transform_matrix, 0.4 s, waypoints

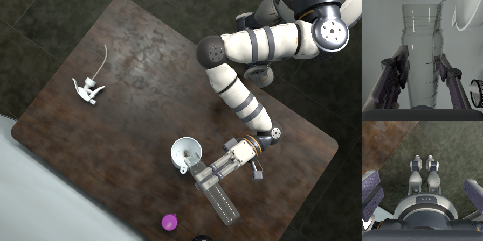R 281 17 343, 0 0 -100, 0 -100 0, 120. L 403 534 233, 89 43 17, 12 14 -98, 44. Camera 464 515 1252, -3 -14 -99, -99 16 0
right matrix: 1.000 0.000 0.002 0.281 0.000 -1.000 0.001 0.017 0.002 -0.001 -1.000 0.343; gripper: 0.120
left matrix: 0.450 0.121 0.885 0.403 -0.891 0.137 0.434 0.534 -0.069 -0.983 0.169 0.233; gripper: 0.044

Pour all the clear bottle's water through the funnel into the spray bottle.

left matrix: 0.449 0.116 0.886 0.404 -0.890 0.149 0.432 0.534 -0.082 -0.982 0.170 0.233; gripper: 0.035
